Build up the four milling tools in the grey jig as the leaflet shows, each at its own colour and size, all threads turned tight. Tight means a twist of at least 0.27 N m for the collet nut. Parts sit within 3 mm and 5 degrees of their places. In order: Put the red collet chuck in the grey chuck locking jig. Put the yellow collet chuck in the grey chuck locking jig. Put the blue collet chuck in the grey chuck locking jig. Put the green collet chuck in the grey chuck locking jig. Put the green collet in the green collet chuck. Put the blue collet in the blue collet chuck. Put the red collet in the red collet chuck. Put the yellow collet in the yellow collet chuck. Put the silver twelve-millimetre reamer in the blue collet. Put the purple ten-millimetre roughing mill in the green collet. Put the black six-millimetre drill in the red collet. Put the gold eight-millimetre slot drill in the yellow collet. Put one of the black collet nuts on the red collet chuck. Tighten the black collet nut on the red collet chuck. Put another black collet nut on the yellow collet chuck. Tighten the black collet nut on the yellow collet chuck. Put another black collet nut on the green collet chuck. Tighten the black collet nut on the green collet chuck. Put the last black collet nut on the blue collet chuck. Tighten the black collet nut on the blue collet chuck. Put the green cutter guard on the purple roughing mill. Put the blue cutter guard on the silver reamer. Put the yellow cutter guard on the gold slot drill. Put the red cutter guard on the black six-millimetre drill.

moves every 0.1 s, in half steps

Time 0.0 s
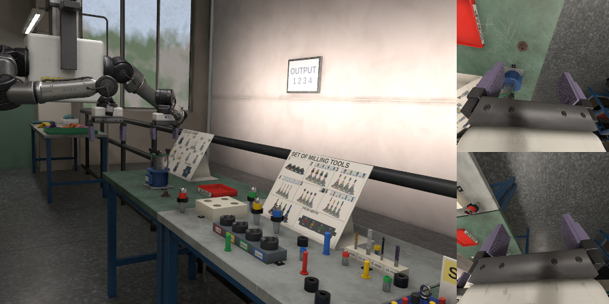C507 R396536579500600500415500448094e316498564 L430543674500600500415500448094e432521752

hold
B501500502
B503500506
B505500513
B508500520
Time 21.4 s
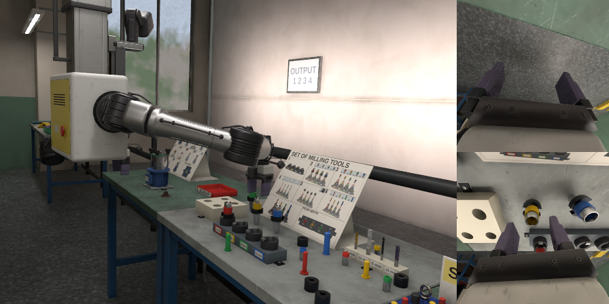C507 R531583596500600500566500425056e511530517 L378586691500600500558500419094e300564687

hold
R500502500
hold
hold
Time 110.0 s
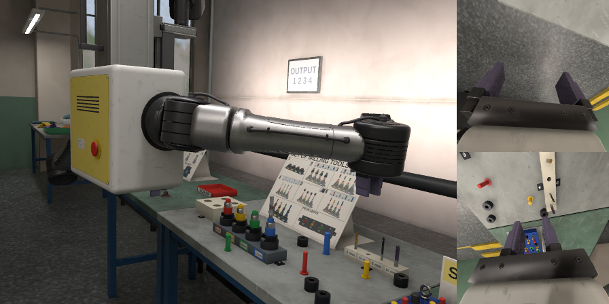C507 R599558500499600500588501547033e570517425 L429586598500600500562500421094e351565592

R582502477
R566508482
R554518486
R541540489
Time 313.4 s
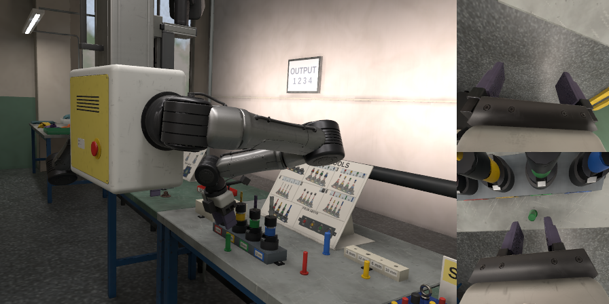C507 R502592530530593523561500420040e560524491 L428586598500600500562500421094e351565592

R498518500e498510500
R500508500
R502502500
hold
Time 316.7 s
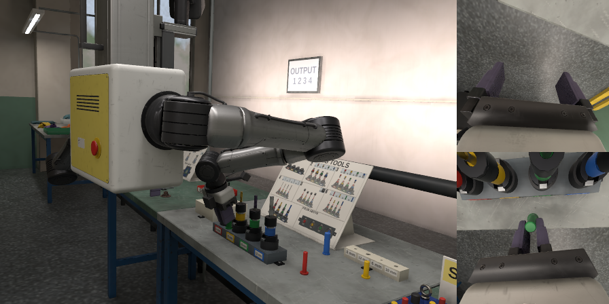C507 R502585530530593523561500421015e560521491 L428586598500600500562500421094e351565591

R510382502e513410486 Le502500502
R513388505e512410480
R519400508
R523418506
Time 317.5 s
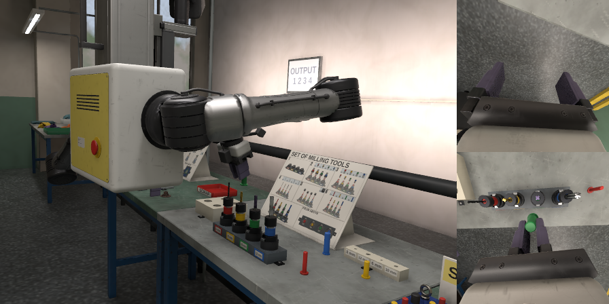C507 R513555534530593523561500421015e565496479 L428586598500600500562500421094e351565591

R552512516
R546522513
R529524509
R511522504
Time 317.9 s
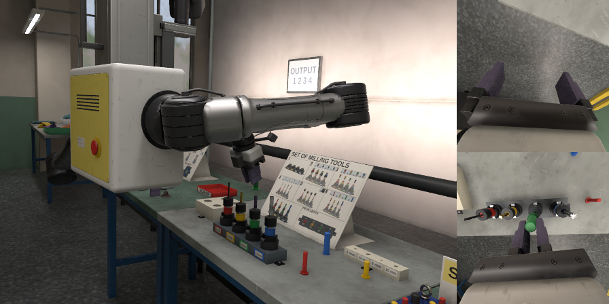C507 R521559536530593523561500421015e568499473 L429587598500600500562500421094e351565591

R502518500e500506502
R500510500
hold
R500500500
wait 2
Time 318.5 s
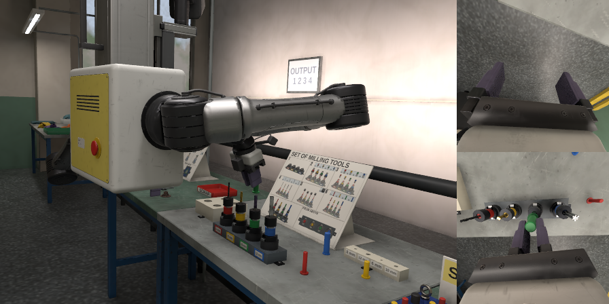C507 R522561536530593523561500421015e568500473 L429586598500600500562500421094e351565592

R500510500
R500520500
R500530500
R500534500
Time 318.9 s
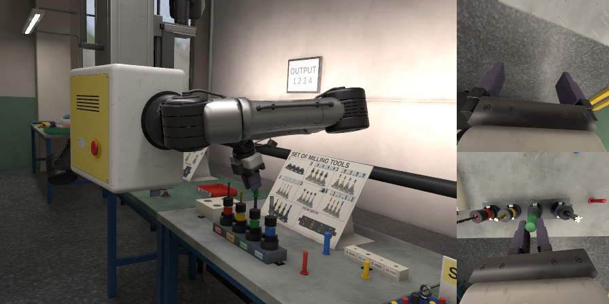C507 R522565536530593523561500421015e568503474 L428586598500600500562500421094e351565592

R500536500
R500536500
R500532500
R498526500
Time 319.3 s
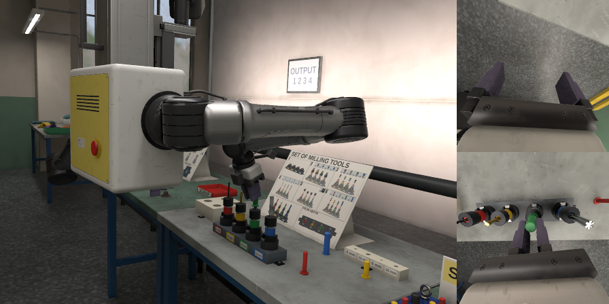C507 R522572536530593523561500421015e568508475 L428586598500600500562500421094e351565592

R500518500e497506506
R500510500
R500504500
hold
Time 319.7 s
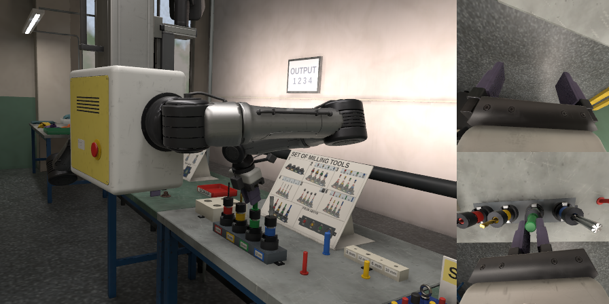C507 R522575536530592523561500421015e568509475 L429586598500600500562500421094e351565592

hold
R500502500500500500517
hold
hold
hold
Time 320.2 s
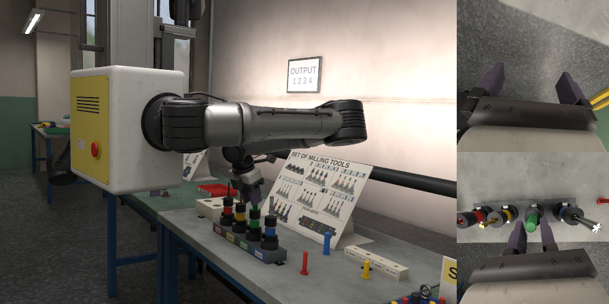C507 R522575536530592523561500421031e568509475 L428587598500600500562500421094e351565592

hold
hold
R500500500
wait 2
R500486500
R500472500
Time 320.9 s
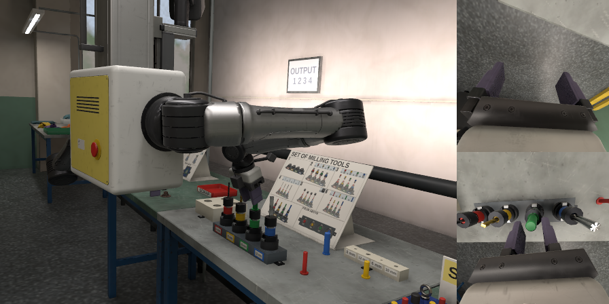C507 R522573536530592523561500421032e568509475 L428586598500600500562500421094e351565592

R500454500
R502446500
R512450500500502502500
R529462497497504504510
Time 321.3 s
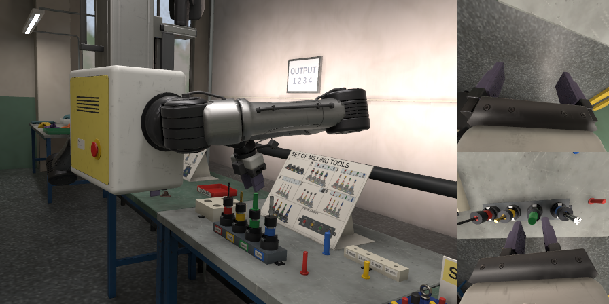C507 R523563536529593523561500420032e568502473 L428586599500600500562500421094e351565592

R558474495495504505500e512476447
R587484492495506507500
R608490490492510511500
R616496489489512514500
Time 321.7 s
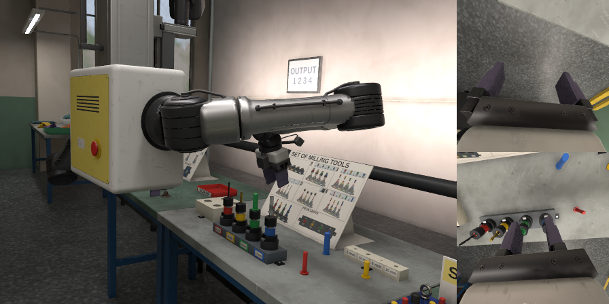C507 R543559534524596516556500417042e571499459 L429587598500600500562500421094e351565592

R614500491491512517500
R603502491491512515500
R589506492492510513500e502506476
R576514494494510511500e501504486
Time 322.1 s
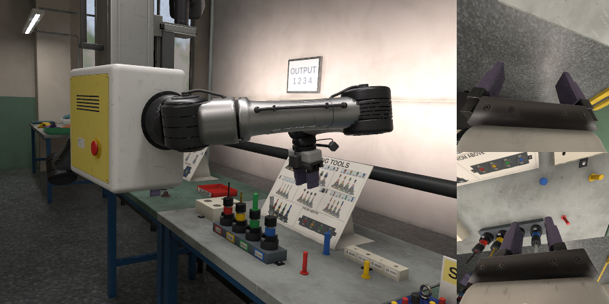C507 R564560532514599508549500413042e572501450 L428586598500600500562500421094e351565592

R568528494494510511500
R560540495494508509500
R550550495494508509500
R539562497496508509500
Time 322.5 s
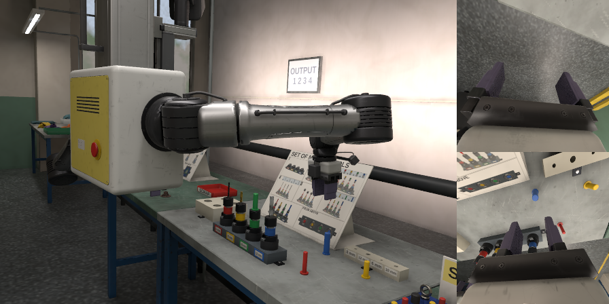C507 R576570531507600503543500410042e572506449 L429586598500600500562500421094e351565592

R527572497496508509500
R519580497497506507500
R511574498497504506500e499534518
R506560499497504506500
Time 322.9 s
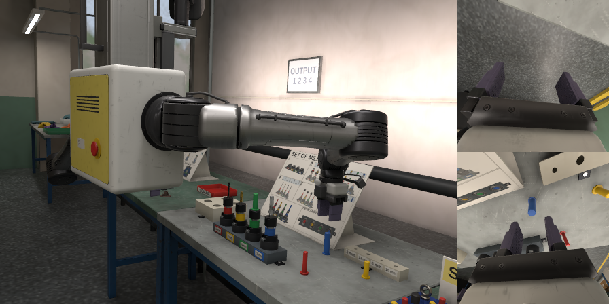C507 R580585531501600500540500408042e572515452 L428586598500600500562500421094e351565592

R502542500
R500532500
R500518500
R500510500
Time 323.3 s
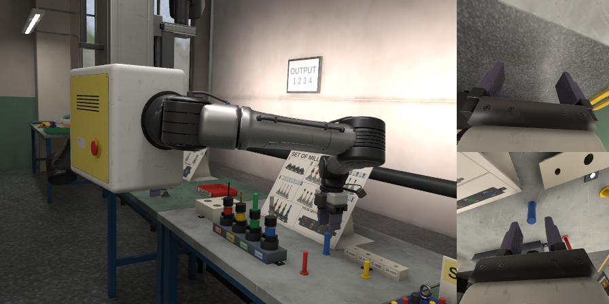C507 R580592531500600500539500408042e572518454 L428587598500600500562500421094e351565592

hold
R500500500
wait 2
R500508502
R499516504
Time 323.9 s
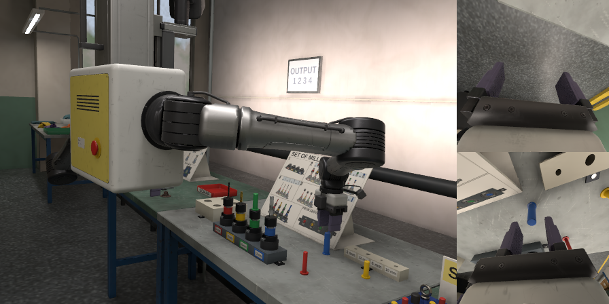C507 R580593531500600500539500408042e572519454 L429587598500600500562500421094e351565592

R497528504
R500534502
R500536500
R500530500
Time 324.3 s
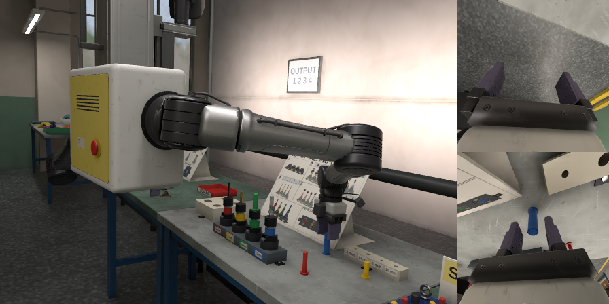C507 R580600531500600500539500408042e571523456 L428586598500600500562500421094e351565592

R500520500
R500512500
hold
hold
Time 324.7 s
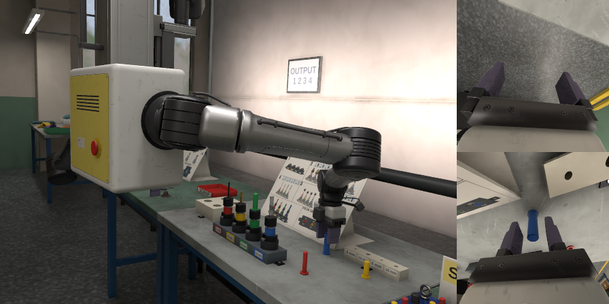C507 R580602531500600500539500408042e571524456 L428586598500600500562500421094e351565592

R500500500500500500467
hold
hold
hold
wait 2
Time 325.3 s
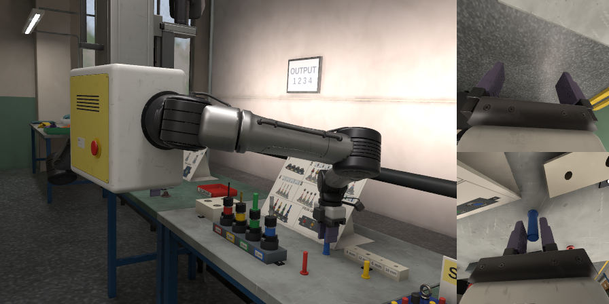C507 R580602531500600500539500408022e571524456 L428586598500600500562500421094e351565592

hold
hold
hold
hold
R500486500
